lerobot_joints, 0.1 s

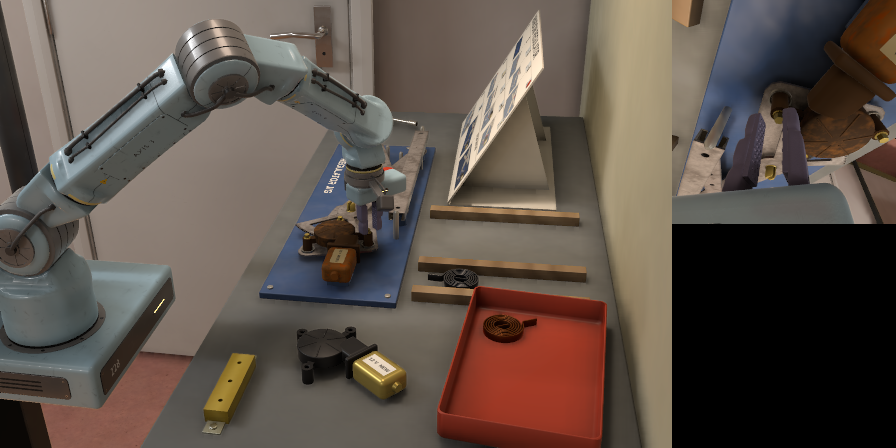R joints -4 47 43 94 -55 63 -91, 536 277 54, 0 0 -100, -72 -70 0, 18. Torso joints 571. Base. Camera 769 -1006 727, -19 87 -46, 98 20 -4
{"j1.pos": -3.6, "j2.pos": 47.4, "j3.pos": 42.5, "j4.pos": 94.1, "j5.pos": -55.2, "j6.pos": 62.9, "j7.pos": -91.1, "grip.pos": 26, "t1.pos": 570.8, "forward.pos": 0.0, "left.pos": 0.0, "turn_left.pos": 0.0}

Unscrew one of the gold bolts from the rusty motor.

{"j1.pos": -5.9, "j2.pos": 46.0, "j3.pos": 38.9, "j4.pos": 94.4, "j5.pos": -51.4, "j6.pos": 61.0, "j7.pos": -68.2, "grip.pos": 32, "t1.pos": 570.6, "forward.pos": 0.0, "left.pos": 0.0, "turn_left.pos": 0.0}
